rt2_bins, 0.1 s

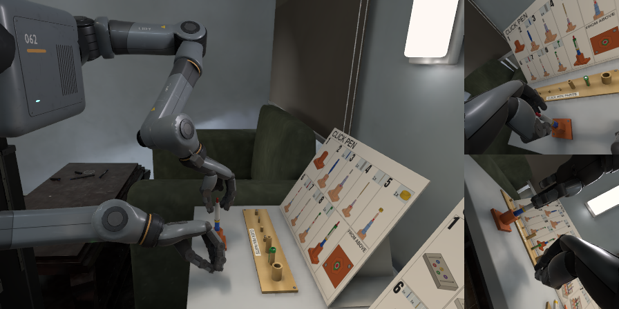R 468 -122 52, 56 -14 -82, 74 52 42, 0, tips 17 41 123, 24 52 124, 6 50 124, -13 51 121. L 472 25 114, -1 -2 -100, -81 -59 2, 24, tips 16 -26 123, 25 -67 125, 6 -67 124, -13 -40 67. Base. Camera 503 -678 466, 0 95 -30, 100 1 3

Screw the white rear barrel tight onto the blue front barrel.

0 128 128 128 128 128 128 255 128 128 128 128 128 128 128 128 128 128 128 128 127 128 128 128 128 151 191 128 128 128 128 128 128 128 128 128 128 128 128 128 128 128
